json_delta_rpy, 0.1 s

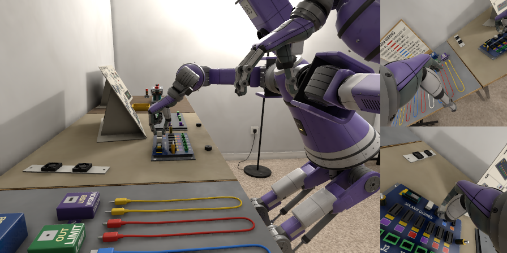R 577 -31 54, 0 0 -100, 100 0 0, 6, tips 15 32 124, 16 61 126, 6 45 63, -10 42 56. L 348 367 259, 0 0 -100, -100 0 0, 96, tips 15 12 123, 21 -106 124, 4 -106 125, -13 -107 122. Base. Camera 567 865 317, -11 -96 -26, -99 11 1

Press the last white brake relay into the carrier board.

{"right": {"position": {"x": 0.0, "y": -0.4, "z": -1.1}, "grip": 0.00}}
